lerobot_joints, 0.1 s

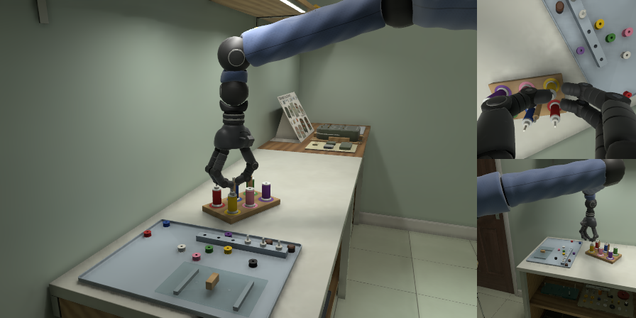R joints 110 59 -125 88 -71 10 65, 778 -585 117, 2 1 -100, 60 80 2, 13, tips 0 -19 159, 15 17 160, -15 17 160. Torso joints 709. Base. Camera 408 299 450, 36 -90 -26, -93 -37 -1
{"j1.pos": 110.0, "j2.pos": 59.3, "j3.pos": -125.4, "j4.pos": 88.3, "j5.pos": -70.9, "j6.pos": 10.4, "j7.pos": 64.7, "grip.pos": 8, "thumb_x.pos": 0.0, "thumb_y.pos": -18.8, "thumb_z.pos": 158.7, "index_x.pos": 15.2, "index_y.pos": 16.6, "index_z.pos": 159.9, "middle_x.pos": -15.2, "middle_y.pos": 16.6, "middle_z.pos": 160.0, "t1.pos": 708.8, "forward.pos": 0.0, "left.pos": 0.0, "turn_left.pos": 0.0}

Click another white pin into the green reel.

{"j1.pos": 110.2, "j2.pos": 60.4, "j3.pos": -124.3, "j4.pos": 94.9, "j5.pos": -71.3, "j6.pos": 8.5, "j7.pos": 69.3, "grip.pos": 9, "thumb_x.pos": 0.0, "thumb_y.pos": -19.2, "thumb_z.pos": 158.6, "index_x.pos": 15.2, "index_y.pos": 16.5, "index_z.pos": 159.7, "middle_x.pos": -15.2, "middle_y.pos": 16.4, "middle_z.pos": 159.9, "t1.pos": 708.9, "forward.pos": 0.0, "left.pos": 0.0, "turn_left.pos": 0.0}
